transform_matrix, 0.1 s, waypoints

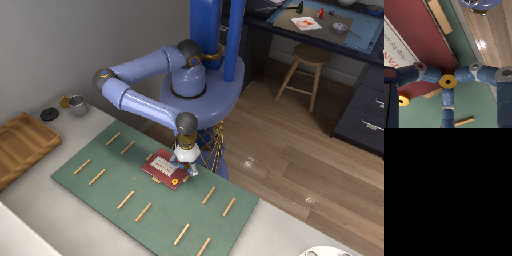R 391 114 33, -1 1 -100, -28 96 1, 21, tips 0 -19 132, 16 9 132, -16 9 132. Base. Camera 965 325 949, -63 -21 -75, -33 95 0
matrix: -0.961 -0.277 -0.006 0.391 -0.277 0.961 0.006 0.114 0.004 0.008 -1.000 0.033; gripper: 0.021; thumb: 0.000 -0.019 0.132; index: 0.016 0.009 0.132; middle: -0.016 0.009 0.132
base: 0.000 0.000 0.000

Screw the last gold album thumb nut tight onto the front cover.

matrix: -0.526 -0.850 -0.006 0.390 -0.850 0.526 0.012 0.113 -0.007 0.012 -1.000 0.033; gripper: 0.026; thumb: 0.000 -0.022 0.131; index: 0.018 0.010 0.131; middle: -0.018 0.010 0.131
